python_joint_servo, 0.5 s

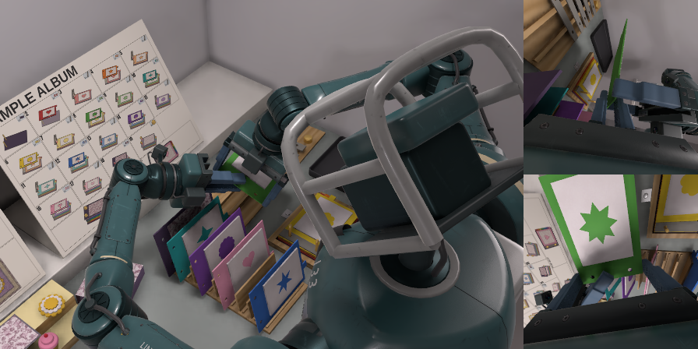R joints 90 54 -89 120 -104 72 -37, 457 -159 163, 34 20 -92, -90 -22 -38, 104. L joints 70 4 -75 53 136 -71 -7, 467 -151 162, -44 -83 -34, -34 -20 92, 14. Torso joints 376. Base. Camera -147 456 1037, 48 -53 -70, -74 -67 0
right.servo_j([1.570, 0.943, -1.557, 2.103, -1.808, 1.257, -0.640])
right.gripper.move(0.104)
left.servo_j([1.221, 0.062, -1.311, 0.929, 2.367, -1.247, -0.116])
left.gripper.move(0.014)
torso.move(0.376)
base.move(0.000, 0.000, 0.000)

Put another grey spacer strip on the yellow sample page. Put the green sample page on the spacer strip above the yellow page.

right.servo_j([1.570, 0.945, -1.557, 2.108, -1.810, 1.262, -0.633])
right.gripper.move(0.096)
left.servo_j([1.276, 0.155, -1.309, 0.906, 2.403, -1.351, -0.179])
